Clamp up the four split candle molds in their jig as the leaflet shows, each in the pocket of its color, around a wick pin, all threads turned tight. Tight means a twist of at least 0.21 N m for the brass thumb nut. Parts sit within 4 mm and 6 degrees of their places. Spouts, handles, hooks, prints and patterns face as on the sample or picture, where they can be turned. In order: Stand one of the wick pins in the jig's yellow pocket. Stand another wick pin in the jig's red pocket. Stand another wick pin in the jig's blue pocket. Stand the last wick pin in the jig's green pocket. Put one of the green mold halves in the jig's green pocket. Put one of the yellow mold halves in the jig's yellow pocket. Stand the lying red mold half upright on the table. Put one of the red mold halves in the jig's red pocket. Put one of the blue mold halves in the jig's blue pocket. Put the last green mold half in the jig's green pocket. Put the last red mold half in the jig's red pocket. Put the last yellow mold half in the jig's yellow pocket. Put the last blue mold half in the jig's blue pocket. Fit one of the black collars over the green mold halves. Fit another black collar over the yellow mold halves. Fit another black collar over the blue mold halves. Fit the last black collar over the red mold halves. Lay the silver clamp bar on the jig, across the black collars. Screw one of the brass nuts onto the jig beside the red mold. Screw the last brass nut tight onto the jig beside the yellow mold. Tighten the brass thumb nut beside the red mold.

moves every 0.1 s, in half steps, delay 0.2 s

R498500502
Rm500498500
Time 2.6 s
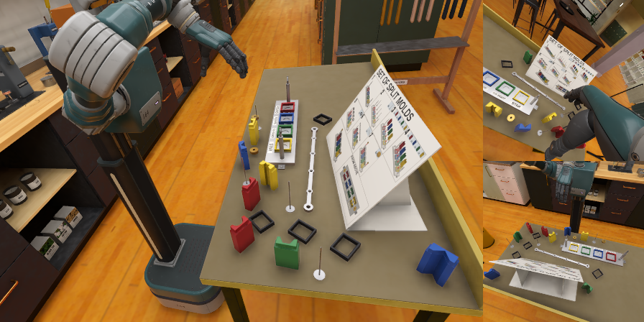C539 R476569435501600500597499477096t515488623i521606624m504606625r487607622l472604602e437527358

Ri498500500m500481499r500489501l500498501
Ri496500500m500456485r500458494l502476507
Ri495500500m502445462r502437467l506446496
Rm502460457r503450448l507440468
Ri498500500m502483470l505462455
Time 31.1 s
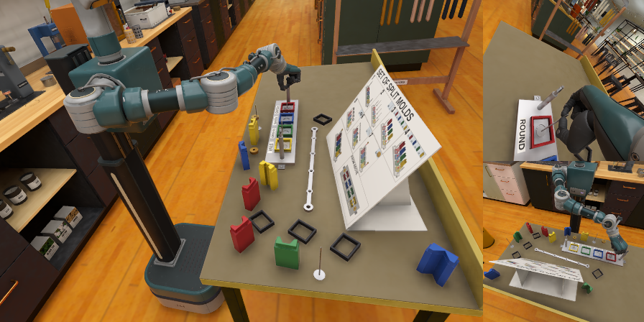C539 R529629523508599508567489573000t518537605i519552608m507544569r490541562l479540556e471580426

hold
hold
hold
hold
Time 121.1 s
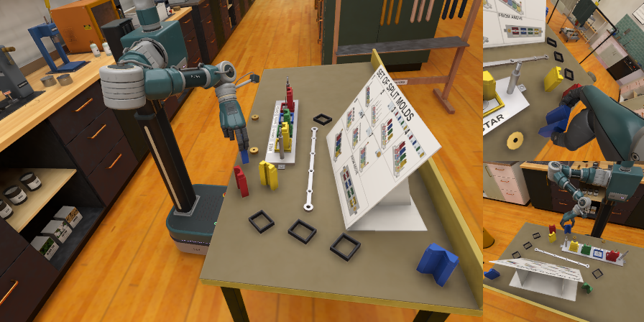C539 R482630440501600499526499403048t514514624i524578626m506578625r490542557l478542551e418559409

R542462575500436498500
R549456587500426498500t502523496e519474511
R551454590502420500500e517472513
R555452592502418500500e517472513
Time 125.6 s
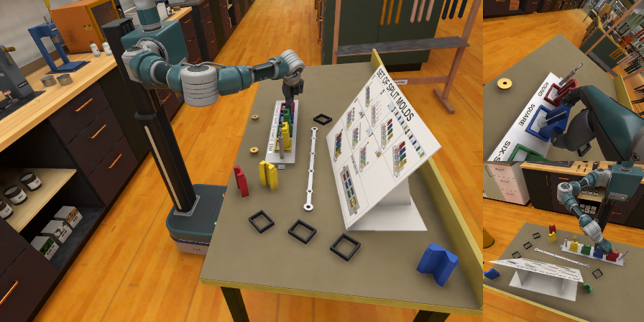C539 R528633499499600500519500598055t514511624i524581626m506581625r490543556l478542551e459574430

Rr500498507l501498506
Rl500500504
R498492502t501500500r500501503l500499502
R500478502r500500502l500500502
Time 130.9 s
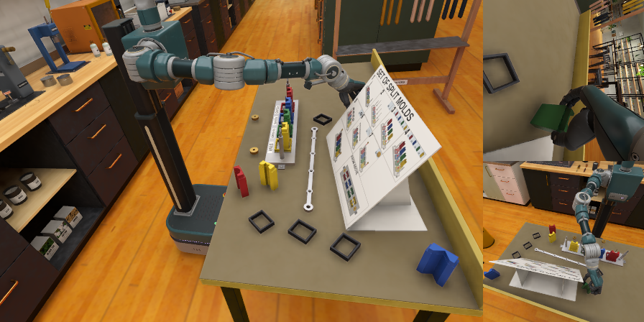C539 R587637477535586464561508579049t516515624i524579625m507579625r490540561l479540555e477578457

R496458502e500478498
R496466502e502482502
Rr499501498l500501499
hold
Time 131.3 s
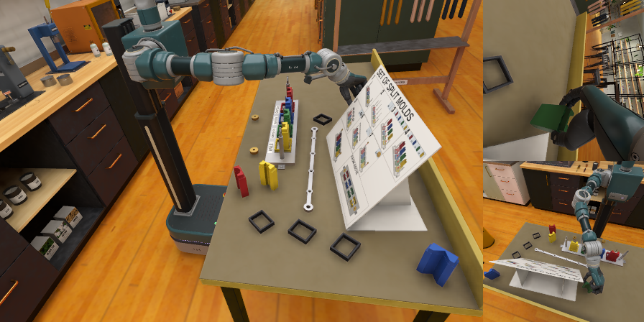C539 R587630477536586464561508579049t516515624i524579625m507579625r490541558l479540553e477574456

hold
Rr500501499l500501499
R488492503500498500500
R474484504500496500500
R452470504500494500500
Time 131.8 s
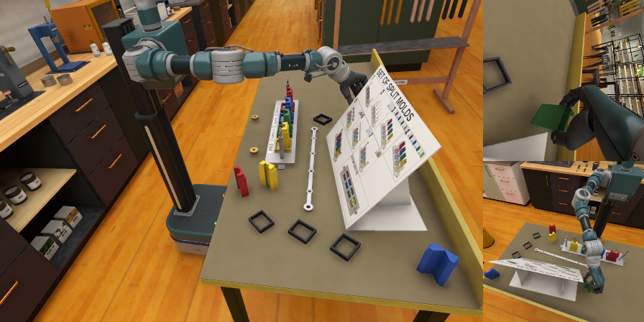C539 R587630477536586464561508579049t516515624i524579625m507579625r490542556l478541551e476573456

R428456506500490500500
R410446505500488500500
R400442506500486500500e438448423
R398442508500484502500e435450431
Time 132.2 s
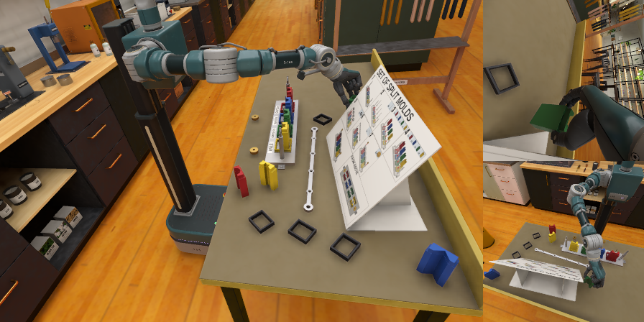C539 R577624477538586466557508582049t516515624i524579625m507579625r490542556l478542551e468565442

R398442508500484502500
R396442506500484502500
R396444504500486502500
R396446504500484502500e428480449
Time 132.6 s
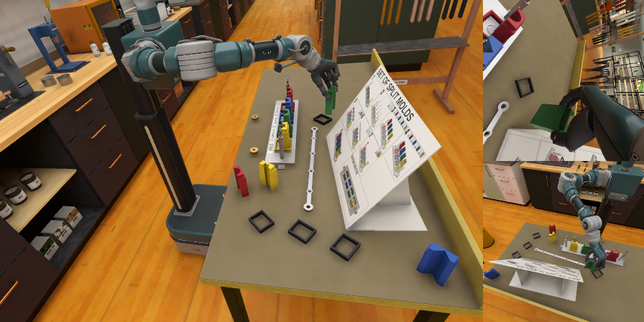C539 R557613478541586470548508587049t516515624i524579625m507579625r490542556l478542551e454556428

R394448504500484502500e426484454
R392454504500482502500e422488456
R390464504500482502500
R400490504500482502500
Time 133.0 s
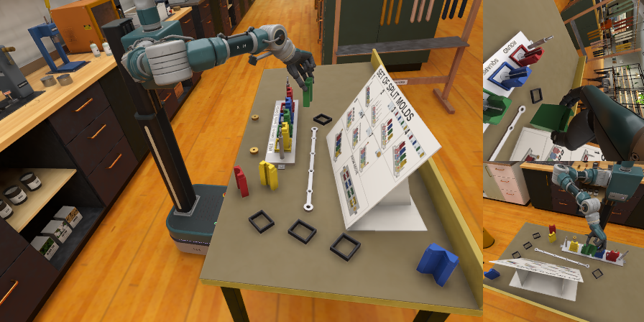C539 R536603478544586474538508592049t516515624i524579625m507579625r490542556l478542551e439553418

R416522502500482502500
R440556503500484502500
R464576503500486502500e479534486
R484582501500490502500e493528492
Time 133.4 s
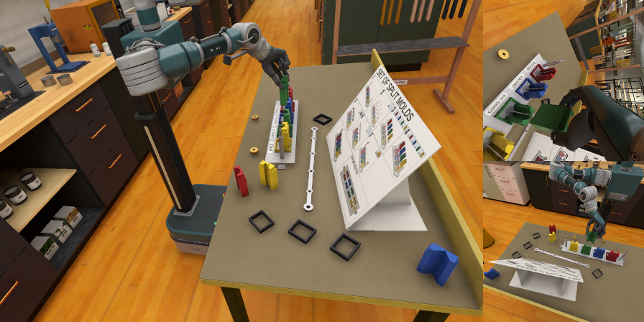C539 R517604478546586480527508596049t516515624i524579625m507579625r490542556l478542551e427557412

R498578500
R504568500500498500500
R504560502500498500500
R504550502
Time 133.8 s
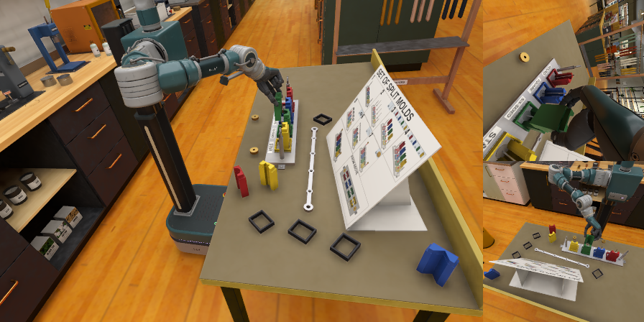C539 R515620478547587483521508597049t516515624i524579625m507579625r490542556l478542551e427562411

R502538502
R500530502
R498524502
R498518504
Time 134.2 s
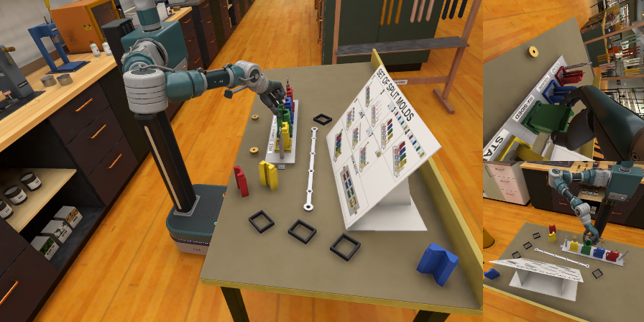C539 R516630477547587483520508598049t516515624i524579625m507578625r490542556l478542551e429566411

R498510504
hold
hold
hold
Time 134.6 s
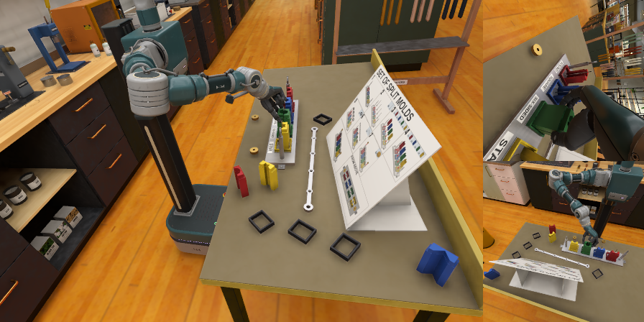C539 R516633477547587483520508598049t515515624i524579625m507579625r490542556l478542551e430567411

R498500502t500514498i500493499m499494499
R498502502t501500500i500499500m500499500
R498502502t500499500i500501500m500501500
Rt500499500i500502500m500502500
Rt500499500i500502500m500502500
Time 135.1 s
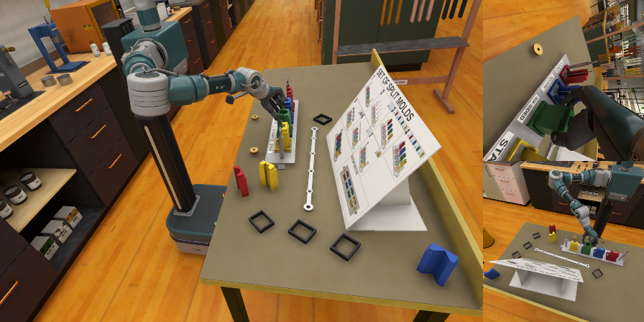C539 R516634477547587483520508598051t515513624i524580625m506579625r490542556l478542551e430567411

Rt500498500i500503500m500503500
Rt500494500i500505500m500505500r500500503l500499501
Rt500496500i500503500m500504500r500499504l501498505
Rr500497505l500499504
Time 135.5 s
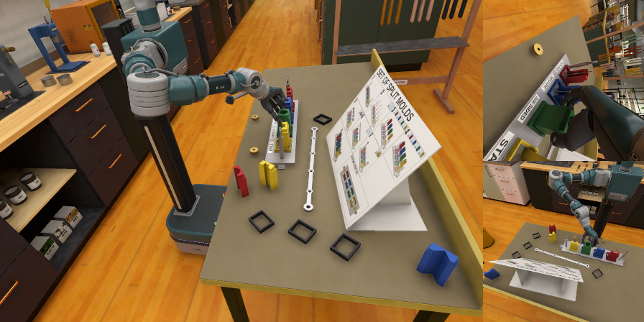C539 R516634477547587483520508598056t515511624i524583625m506582625r490542556l478542551e430567411

R498496502r500499505l500499503
R498484502r500500504l500500502
R496468502500502500500r500501503e490484497
R490448497502514502500r500500502l501500502e482474495
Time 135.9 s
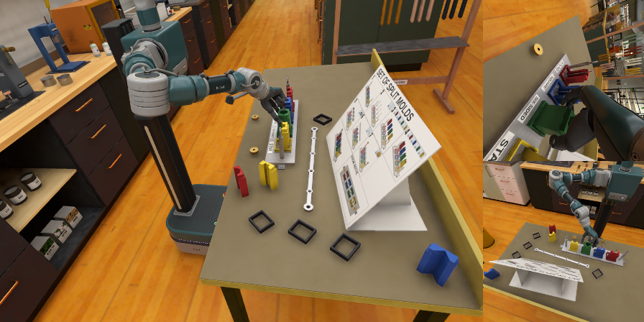C539 R516633477547587483520508598062t515508624i524585625m507585625r490540563l478540556e430567411

R479434490504528504500r500500502
R466432473508550505500l500500502
R457442457513566509500
R458462443515576509500l500500501
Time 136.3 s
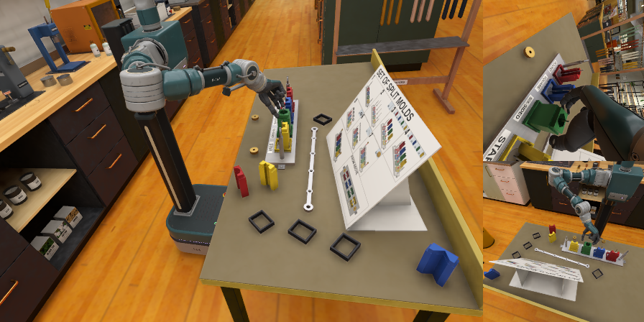C539 R514623475543588479532506594062t515508624i524585625m507585625r490540565l479540558e424562410

R461480435517578507500
R463492431516580505500
R462498427518580503500
R462500425518580499500
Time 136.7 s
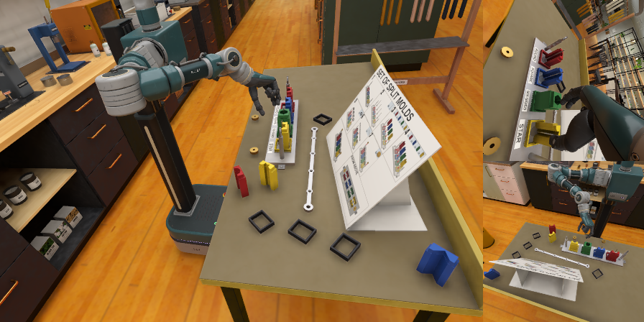C539 R505616463526592471575500566062t515508624i524585625m506585625r490541566l478540559e411564407

R464502423516580497500e443512494
R464504423516580495500
R464504425515578493500
R462506423515578491500
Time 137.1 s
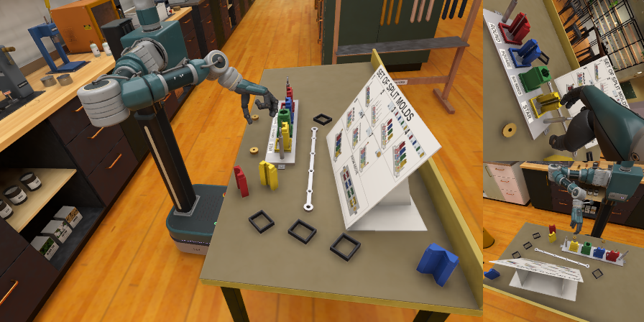C539 R497617447511596474598493517062t515508624i524585625m506585625r490541566l478540559e400567405

R460506423513578489500
R460506423509580487500
R462508423507580485500
R462512423505580484500
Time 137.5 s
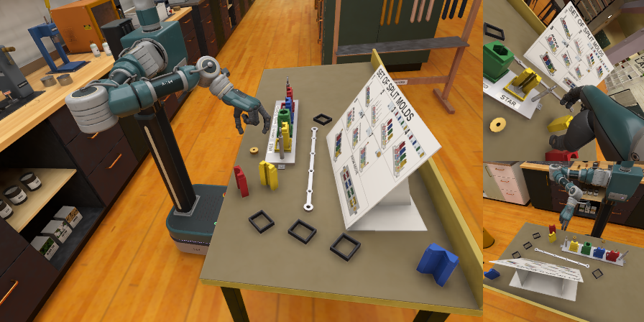C539 R490618431506598480592487463062t515508624i524585625m506585625r490541566l478540559e392571406

R462516425505578484500
R462524429503574484500
R467532436501566486500
R477538456497546490500
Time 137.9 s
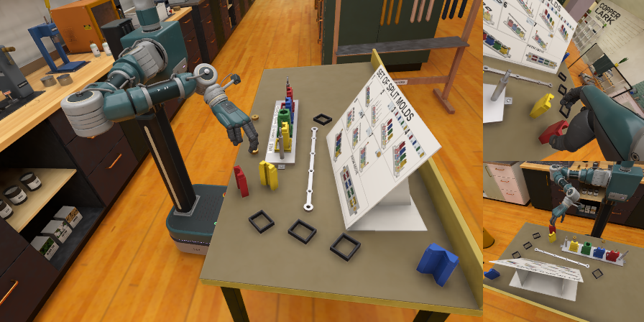C539 R482621415507598482557481420062t515508624i524585625m506585625r490541566l478540559e390572406

R486534477498526496500
R494522494
R498506500500504500500
hold
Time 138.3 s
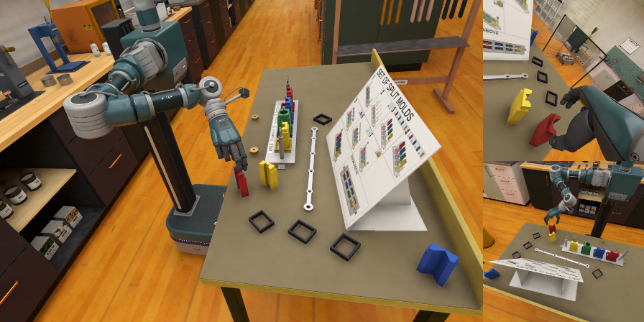C539 R478628406507598480531479407062t515508624i524585625m506585625r490541566l478540559e391573406

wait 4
R500498502
hold
hold
hold
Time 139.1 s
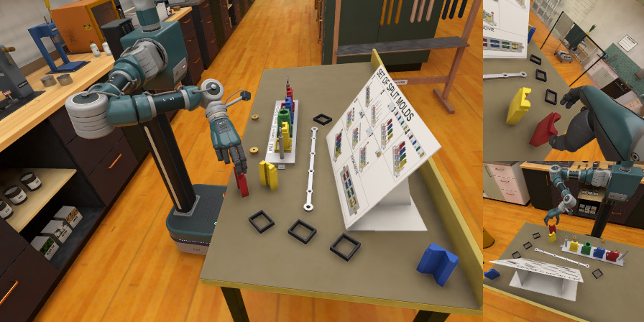C539 R479628406507598480530479407062t515508624i524585625m506585625r490541566l478540559e392573405

R498508504
R498518504
R498530502
R498536502e506500500
R498532502e506498498
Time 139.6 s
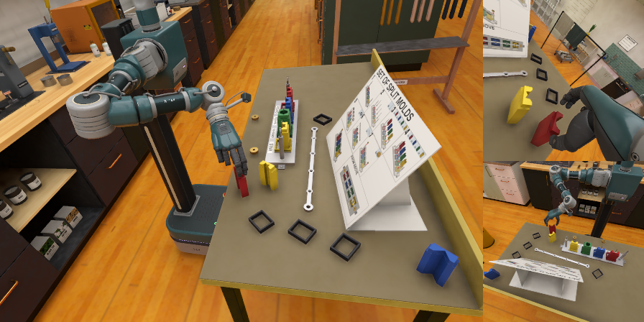C539 R479631406507598480530479407062t515508624i524585625m506585625r490541566l478540559e392573405

R496524504e504500498
R498512502
hold
hold
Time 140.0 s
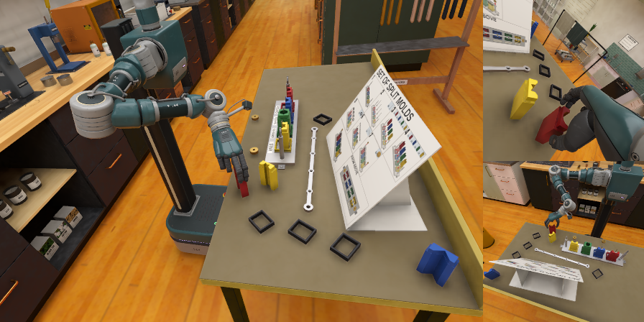C539 R479637406507598480531479407062t515508624i524585625m506585625r490541566l478540559e394573405

hold
R498500504t500506500i500495500m500494500
R496502504t500511500m500490500
Ri500495500m500495500
R498502502t500499500i500495500m499500500
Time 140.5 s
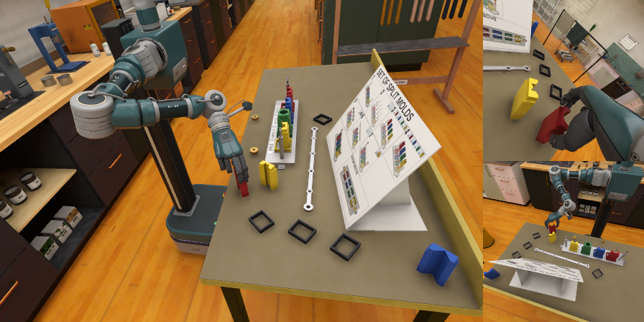C539 R479637406507598480531479407053t515512625i524581625m506581625r490541566l478539559e394573405

Rt500503500i500498500m500497499
Rt500514498i499493499m500491498r500500498l501500498
Rt501525495i499490498m500487497r500500497
R498496502t502527495i499488499m500487497l501500497
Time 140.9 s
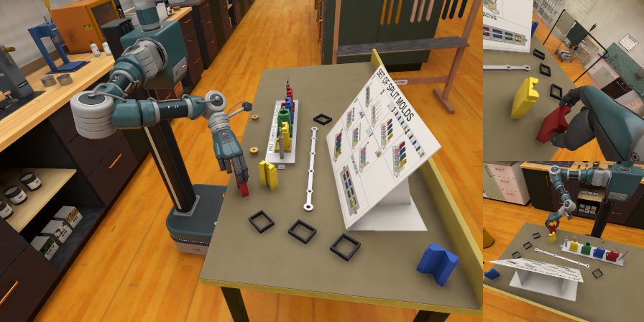C539 R479637406507598480530479407051t515513625i524580625m506580625r490541565l478539559e394573405

R498488502t502527494i499486498m499485496r500500497
R498478502r500500497l500500498
R500464502m499486497r500500497l500500498
R498458502m500486497r500500497l500501498
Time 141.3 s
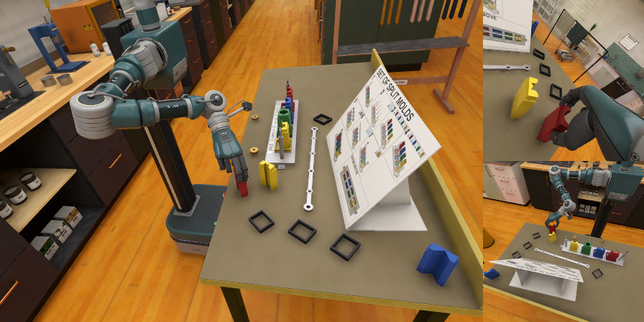C539 R478636406507598480530479407049t515514624i524579625m506579625r490540562l479540556e393573405

R498468504
Rr500501497l500501498
hold
hold
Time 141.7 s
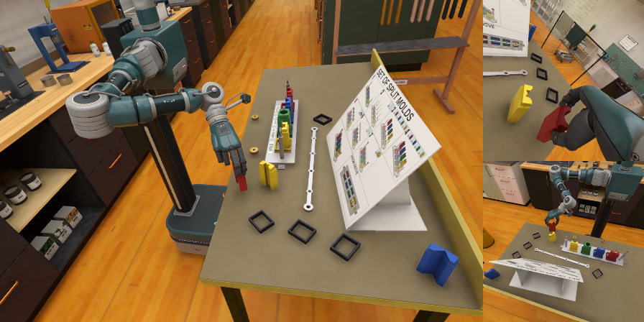C539 R478630406507598480530479407049t515514624i524579625m506579625r490541559l479541553e392573405

Ri499487498r499501499l500501498
R500498504500498500500
R503496518500490500500
R509494535500478500500r500501499
R517490561500462498500
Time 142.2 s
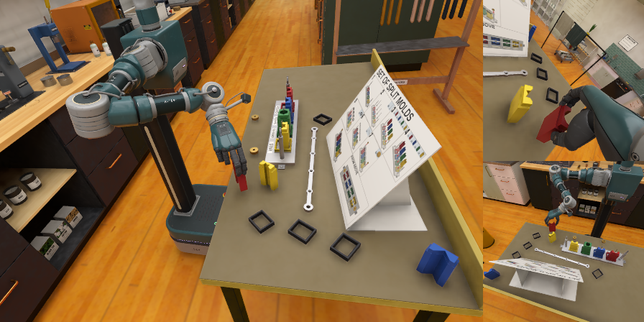C539 R479630407507598480531479407049t515514624i524579625m506579625r490542557l478542551e392573405

R527488584500446498500
R532486602500436500500
R535486610500430500500
R537486612502428500500
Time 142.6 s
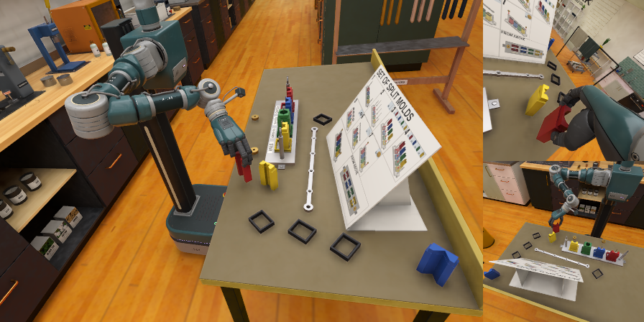C539 R483629420513598483557478420049t515514624i524579625m506579625r490543556l478542550e391573406

R537486612502428500500
R537486612502428500500t502526495
R537486612500428500500
R536486610502428500500
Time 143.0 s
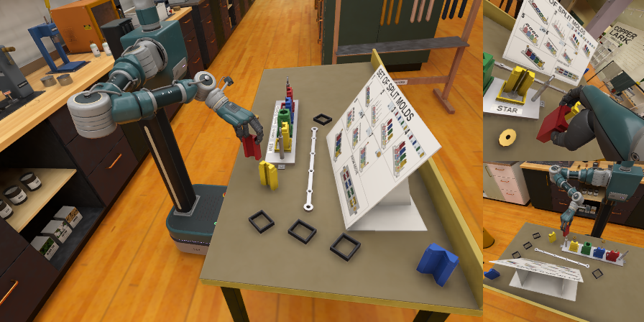C539 R490627442519598491588479457049t515514624i524579625m506579625r490543556l478542550e395573405

R536486610502428500500t501525495i498488499m500487497
R538486609502428500500
R539484611502426498500e573450510
R541486611502426500500e588438517
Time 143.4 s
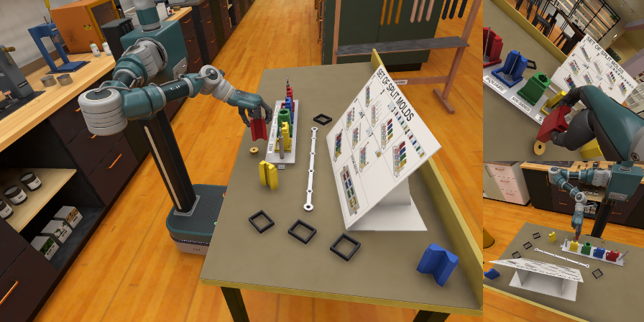C539 R497625464520598500598480504049t515514625i524578625m507579625r490543556l478542550e405571405

R540484609500428500500t502524495i499489498m499488497e594440525
R538490609500430500500e601454534
R538486605502432500500e602458542
R542488603500432500500t501525495e602496542
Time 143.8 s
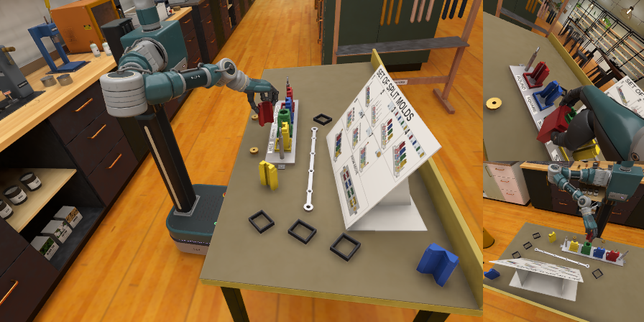C539 R505622486517598509584481551049t515514624i523578626m506579625r490543556l478542550e425560410

R544490605500432500500t501527494i499488498m500487497
R548498605500432500500
R554502602502434500500
R555520584502444500500
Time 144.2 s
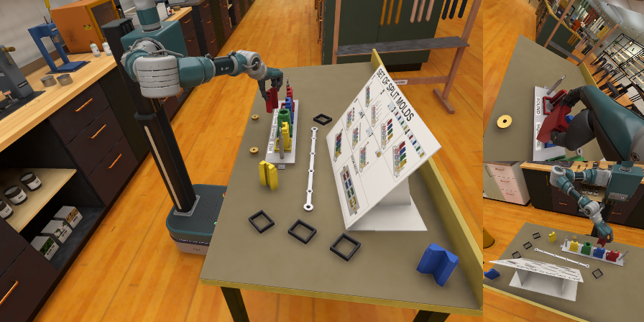C539 R513621507510598515552482584049t515514624i523578625m506579625r490543556l478542550e446562421

R553536560502460498500
R536542529502478498500t502526495
R517536511502490498500e520530523
R504530502
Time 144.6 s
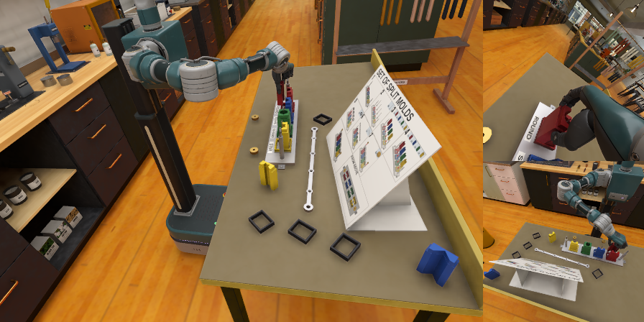C539 R524626522504598518520481596049t515514624i523579625m506579625r490543556l478542550e462575433

R500526502
R500518502t501525495i499489498m500488497
hold
R498498502
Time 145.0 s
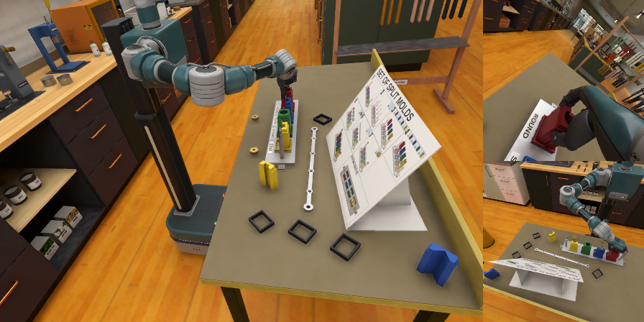C539 R526632523504598519518481596049t515514624i523578625m506578625r490543556l478542550e462578434

hold
hold
R498502504t501516498i500493500m500492499
Rt500503500i500499500m500499500
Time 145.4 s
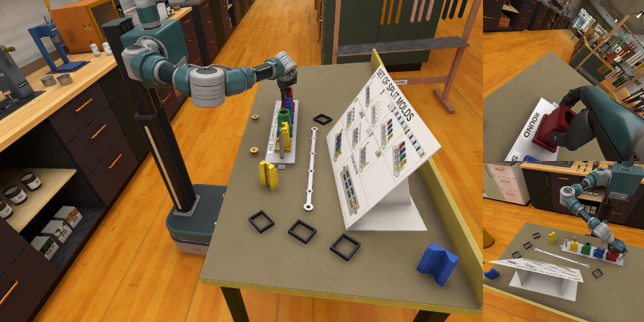C539 R526633523504598519518481596049t515514624i523578625m506579625r490543556l478542550e462578434

R498502502t500499500i500501500m500501500
R498502502t500499500i500501500m500501500
Rt500499500i500502500m500502500
Rt500498500i500503500m500502500
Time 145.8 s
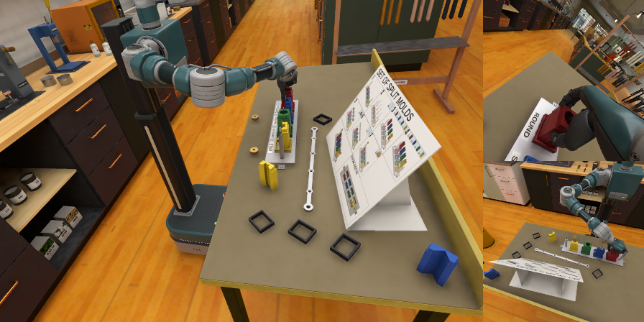C539 R526633523504598519518481596053t515512625i524580625m506580626r490543556l478542550e463578434

Rt500494500i500506500m500506500r500499502l500499502
Rt500496500i500504500m500504500r500499504l500499503
Rt500498500r500497505l501498506
R498496502r500499506l501499503
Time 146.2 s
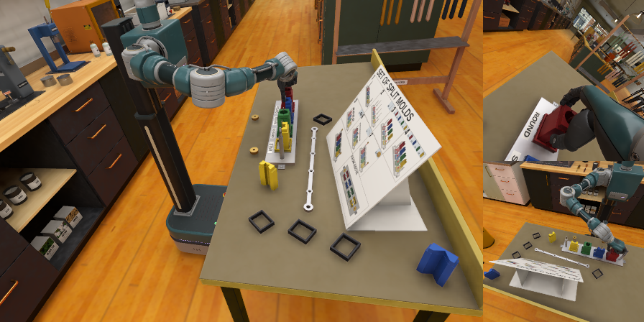C539 R526633523504598519518481596062t515507625i524585625m506584626r490542558l478541552e463579435

R498484502t500501500
R498466500498502500500m500502500r500501503l500500502
R495444490498508500500m500501500r500500502
R492430475498518500500r500500502
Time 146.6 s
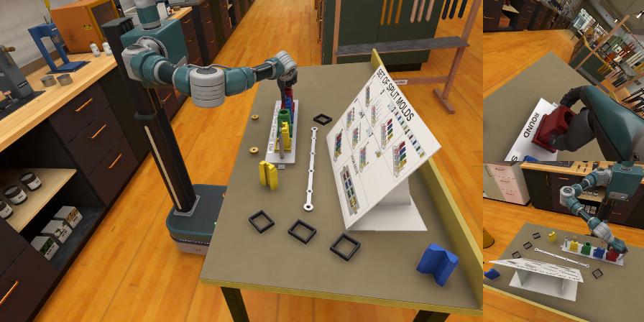C539 R526631522504598519518481596062t515508625i524585625m506585626r490541564l478540556e462577434

R486428449498534500500l500500502e452434454
R480436425496546502500
R475452406494556502500
R472470396494560504500
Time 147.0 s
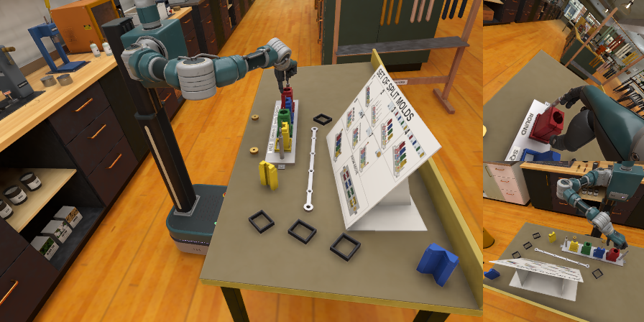C539 R524617513507598516538483591063t515508625i524585625m506586626r490541566l478540559e454565426

R472482392496562504500l501499501e408452451
R474490392496562504500e411462459
R474494392496562504500e413474465
R474498392496562504500
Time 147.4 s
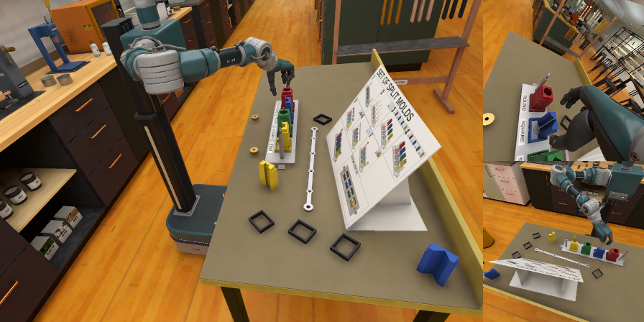C539 R519613490511599509572486568063t515508625i524585625m506586626r490541566l479539560e435555415

R473500390496562506500
R473500390496562506500
R473502390496562506500
R474502392496562506500e439514485
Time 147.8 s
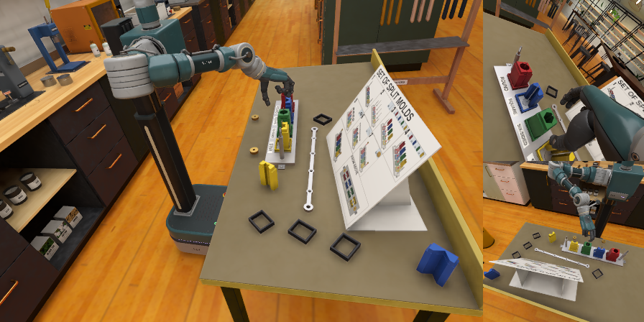C539 R514613467510599504594489532063t515508625i524585625m506586626r490540566l479539560e419555409

R474504392498562506500e445512488
R473506390498562506500e449514490
R471510390498562506500
R471512390500560506500
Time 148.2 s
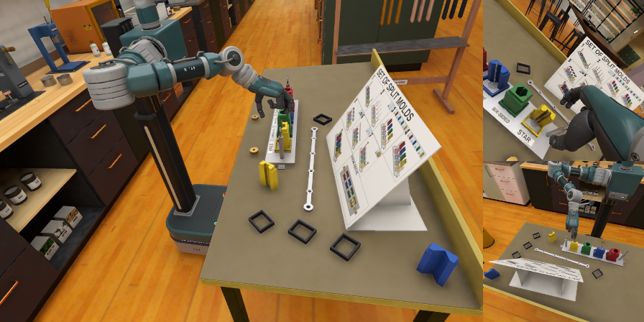C539 R509613444507600500599493489063t515508625i524585625m506586626r490540566l479539560e408558407

R472518392500560506500
R472526394500558506500
R473540404500554506500
R478550419500546504500
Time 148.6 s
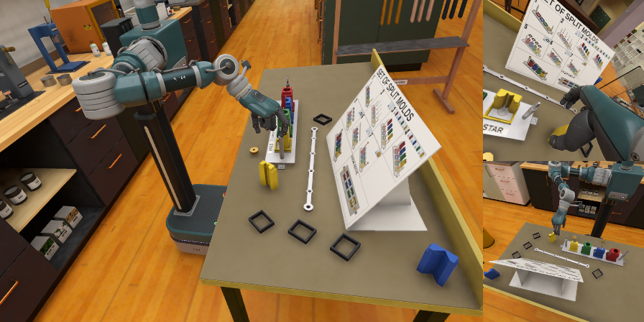C539 R503617422503600499587496450063t515508625i524585625m506586626r490540566l479539560e401562406

R484550447500530502500
R492542475500516502500
R495524492
hold
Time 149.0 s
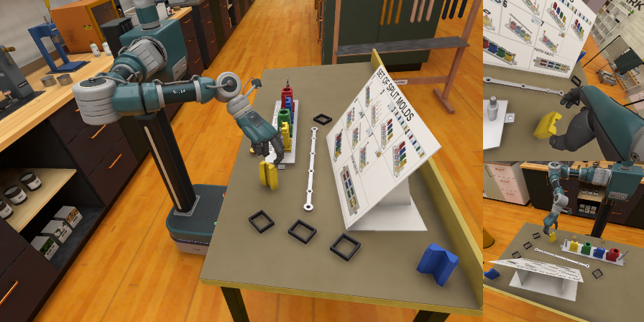C539 R500627409501600499573499431063t515508625i524585625m506586626r490540566l479539560e401565405

hold
hold
R498506504
R500518504
R500530504
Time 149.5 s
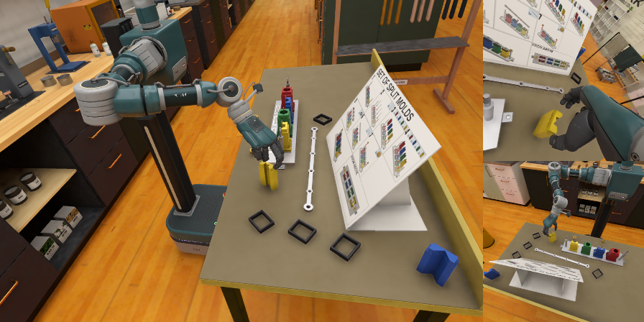C539 R500628409501600499572499431063t515508625i524585625m506586626r490540566l479539560e401565405

R498536502
R496532502
R498522502
R498510504
